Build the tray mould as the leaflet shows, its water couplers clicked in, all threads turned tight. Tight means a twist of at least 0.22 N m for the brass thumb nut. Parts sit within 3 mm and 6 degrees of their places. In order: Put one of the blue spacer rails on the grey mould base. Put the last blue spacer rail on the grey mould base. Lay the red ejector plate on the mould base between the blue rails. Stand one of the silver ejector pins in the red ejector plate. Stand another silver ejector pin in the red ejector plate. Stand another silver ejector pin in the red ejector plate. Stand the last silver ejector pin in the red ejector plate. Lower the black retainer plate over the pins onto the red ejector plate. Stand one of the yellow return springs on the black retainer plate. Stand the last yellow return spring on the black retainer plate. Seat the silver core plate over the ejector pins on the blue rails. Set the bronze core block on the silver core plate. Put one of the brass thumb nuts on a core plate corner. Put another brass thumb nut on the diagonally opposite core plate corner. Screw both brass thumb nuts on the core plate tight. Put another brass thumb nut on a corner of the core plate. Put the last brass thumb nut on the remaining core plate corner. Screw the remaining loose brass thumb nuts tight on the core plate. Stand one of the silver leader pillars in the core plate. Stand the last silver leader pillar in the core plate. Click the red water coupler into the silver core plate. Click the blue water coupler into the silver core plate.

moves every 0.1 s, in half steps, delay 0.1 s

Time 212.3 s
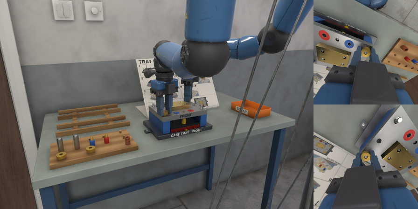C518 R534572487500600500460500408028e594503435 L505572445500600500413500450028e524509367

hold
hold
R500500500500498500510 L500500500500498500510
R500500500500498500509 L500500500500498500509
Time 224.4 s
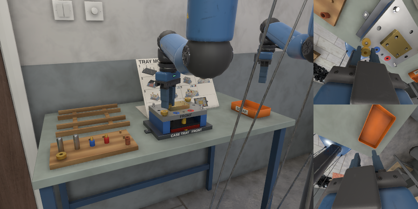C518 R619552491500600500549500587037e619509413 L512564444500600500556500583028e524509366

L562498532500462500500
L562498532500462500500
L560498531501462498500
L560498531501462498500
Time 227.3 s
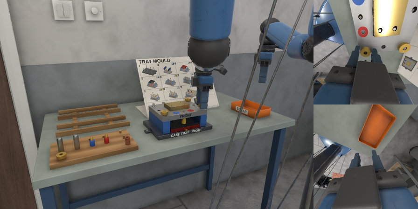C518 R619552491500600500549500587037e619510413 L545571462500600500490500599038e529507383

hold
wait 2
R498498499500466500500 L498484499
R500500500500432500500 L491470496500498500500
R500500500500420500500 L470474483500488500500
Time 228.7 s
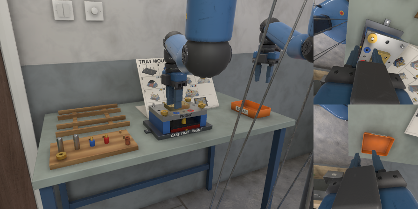C518 R618552491500600500426500567037e619509413 L512565445501600500449500586042e524509366

R500500500500424500500 L404500451499464502500
R500500500500454500500 L405502449499462502500
R500500500500484500500 L404500451499462502500
L402500450499464502500
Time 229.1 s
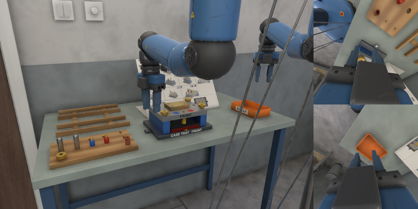C518 R619552491500600500402500521037e619509413 L488565432501600500424500565042e525509362

L402500450499464502500
L403500453499464502500
L401500452499462502500
L402500450499462502500
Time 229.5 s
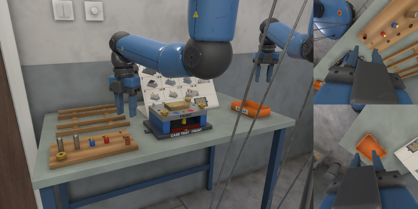C518 R619552491500600499402500521037e619509413 L467565421501600500409501542042e522509365

L402500450500464500500
L401500452500464500500
L399502451499462502500
L402506450499462502500
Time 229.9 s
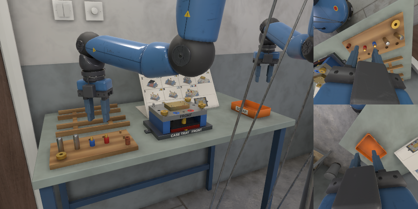C518 R619552491500600499402500521037e619509413 L449565412501600501402501518042e515509368

L406514452499464502500
L415530459499470502500
L433542468497476501500
L460546481497484501500
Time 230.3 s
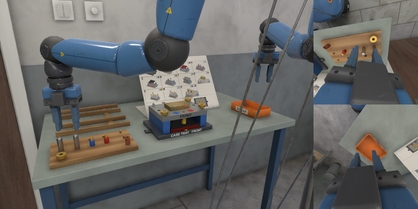C518 R619552491500600499402500521037e619509413 L429569401501600501400501492042e502506371

L483544494
L496526498
hold
hold
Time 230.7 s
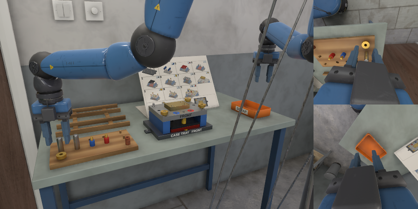C518 R618552491500600499402500521037e619509413 L423578399501600500401501484042e497504372

hold
L499530502502506501500
L498556504502512501500
L501556503500510500500
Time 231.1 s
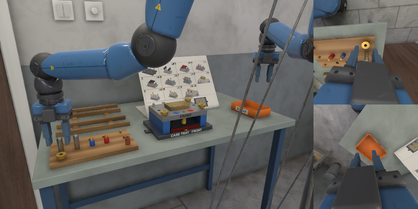C518 R619552491500600500402500521037e619509413 L423580399500600500401500486042e497504372

R500498500 L499544502500504500476
L500526500
L500510500
hold
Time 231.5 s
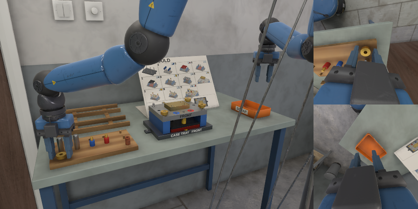C518 R618552491500600499402500521037e619509413 L423590399500600500400500491042e493503373

hold
hold
hold
R470502488500490500505 L504468502
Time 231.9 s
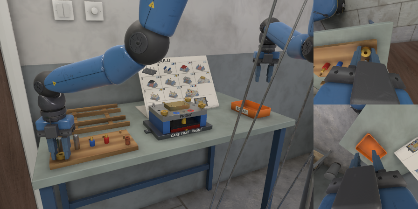C518 R619552491500600500402500521037e619509413 L423590399500600500400500491028e493503373

R437502474500480500500 L509438509
R417502464502474501500 L525430526
R406502461502470501500 L545434544
R398502457500466500500 L562448559500502500500
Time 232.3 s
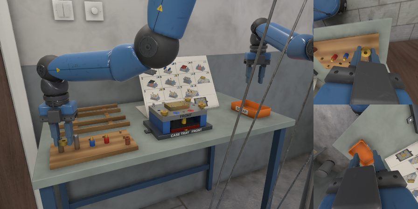C518 R604552485501600500400501506042e620509409 L427578403500600500400500491028e499505373

R398504457499466502500 L571466570
R399504460499468502500 L576478577
R397504461499468502500 L577486580501502498500
R396502458499466502500 L576490577
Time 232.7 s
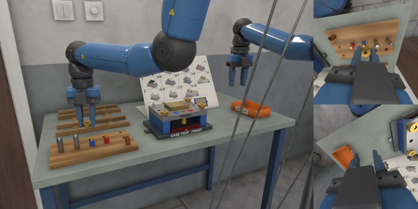C518 R582553477501600500402501481042e622509409 L443571419499600500400499492028e508507373

R397504456499466502500 L576488577
R398504459499468502500 L576488577
R399508460499468502500 L576490577501502498500
R407516462499470502500 L576490577
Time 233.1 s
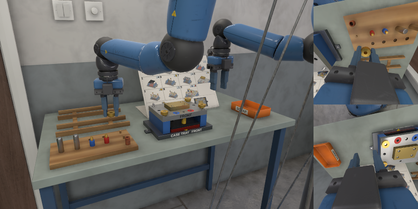C518 R560554468501600501410501457042e619509414 L459568435499600500400499493028e512508375

R418526467499474502500 L578488578
R446532478499482502500 L576488577500502500500
R474534490 L575488579
R491522496499498502500 L576488577501502498500
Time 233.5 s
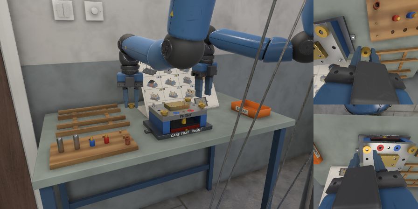C518 R545560462501600500418501442042e612509418 L476566452499600500400499494028e514507381

L575490574
L566494565
L552500554
L533508534
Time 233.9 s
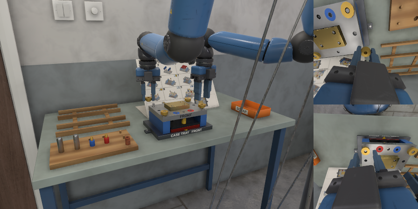C518 R545562461500600500418500442042e612509419 L492565469500600500400500495028e516504392

L516514517
hold
hold
hold
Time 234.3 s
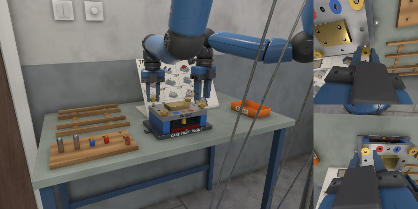C518 R544562461500600500418500442042e612509419 L494567471500600500400500495028e516503394

hold
R502518501 L501506498
R502536501 L503512499
R502540501 L503512499
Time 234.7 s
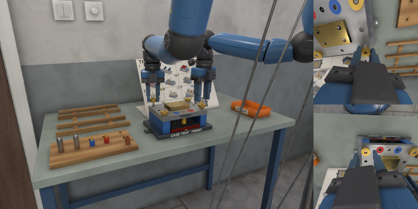C518 R545566461500600500418500442042e612509418 L495568471500600500400500495028e516503394

R500532500500500500476 L500512500
R500518500 L500514500
R500506500 L500514500
L500508500
